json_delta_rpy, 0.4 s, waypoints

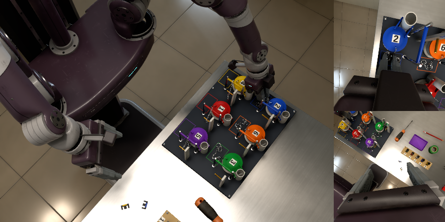R 324 -158 301, 33 28 -90, 69 -73 3, 94. L 471 341 25, 35 0 -94, 0 -100 0, 14. Base. Camera 616 -226 1121, -30 27 -92, 76 65 -6

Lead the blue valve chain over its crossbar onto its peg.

{"right": {"position": {"x": 0.3, "y": 0.2, "z": -0.1}}, "left": {"position": {"x": 3.3, "y": 0.3, "z": -7.2}}, "base": {"forward": 0.0, "left": -0.1, "turn_left": 0.0}}
